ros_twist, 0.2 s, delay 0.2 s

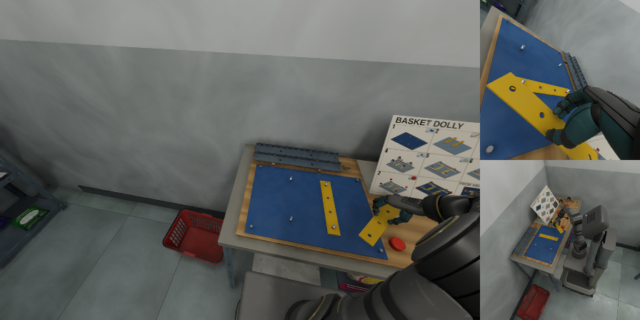R 363 -198 990, 1 0 -100, 71 71 1, 26, tips 11 21 104, 19 58 105, 6 61 106. Base. Head 11 45. Camera 19 174 1496, 69 14 -71, 19 -98 0

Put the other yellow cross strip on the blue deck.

twist: {linear: {x: 0.042, y: 0.188, z: 0.002}, angular: {x: -0.04, y: -0.01, z: 0.53}}
gripper: {position: 0.011}
thumb: {thumb_x: 0.000, thumb_y: 0.000, thumb_z: 0.000}
index: {index_x: 0.000, index_y: 0.000, index_z: 0.000}
middle: {middle_x: 0.000, middle_y: 0.000, middle_z: 0.000}
cmd_vel: {linear: {x: 0.000, y: 0.000}, angular: {z: 0.00}}
head: {pan: 0.00, tilt: 0.00}
